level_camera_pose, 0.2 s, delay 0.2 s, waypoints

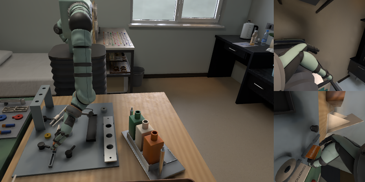R -292 542 579, -69 72 -11, 16 0 -99, 41, tips 13 2 105, 12 76 105, 5 36 62. L -250 657 1602, 90 10 -43, -3 -96 -27, 81, tips 13 10 103, 18 -89 104, 3 -90 105. Base. Camera 1469, 2 47 88, 100 -4 0
R427636395431572489516500401041t500500500i500500500m500500500 L437664651590510457497404473081t500500500i500500500m500500500 B500500500

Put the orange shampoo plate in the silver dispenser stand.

R427636395430571489516500401041i500499500
